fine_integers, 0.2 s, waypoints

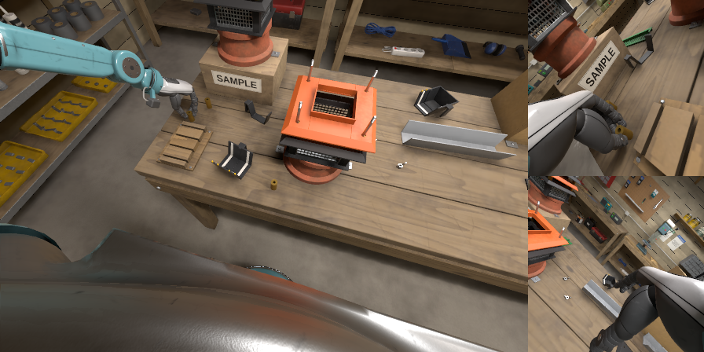R 442 -380 322, 10 1 -99, 99 9 10, 95, tips 15 -8 124, 24 101 126, 7 102 125. L 573 389 31, -4 2 -100, -90 43 4, 9, tips 14 -33 125, 25 -57 126, 7 -56 124. Base. Camera 167 18 515, 45 13 -88, 27 -96 0
44154,-37951,32163,20720,22674,1133,9480,1470,-825,12380,2420,10112,12585,681,10199,12498,57349,38937,3106,16673,-26369,-497,873,1366,-3280,12472,2528,-5709,12632,667,-5597,12428,0,0,0

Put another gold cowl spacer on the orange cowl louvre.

44161,-37941,32166,20721,22673,1132,9474,1470,-861,12479,2426,10250,12574,679,10220,12496,57416,38334,6607,16667,-26371,-515,0,1613,-4098,12256,2321,-4963,12377,663,-5494,12376,24,-9,0
